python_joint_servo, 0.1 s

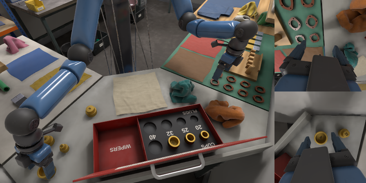R joints 54 42 57 -3 -79 7, 466 -761 60, 17 -31 -93, -88 -48 0, 73. L joints -12 39 74 0 -113 12, 630 100 105, 0 0 -100, 0 -100 0, 94. Torso joints 615. Base. Camera 782 -570 625, -50 40 -77, 64 77 -2
right.servo_j([0.940, 0.734, 0.998, -0.047, -1.371, 0.126])
right.gripper.move(0.073)
left.servo_j([-0.207, 0.674, 1.299, 0.000, -1.974, 0.207])
left.gripper.move(0.094)
torso.move(0.615)
base.move(0.000, 0.000, 0.000)

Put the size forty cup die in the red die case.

right.servo_j([0.938, 0.728, 0.956, -0.048, -1.322, 0.129])
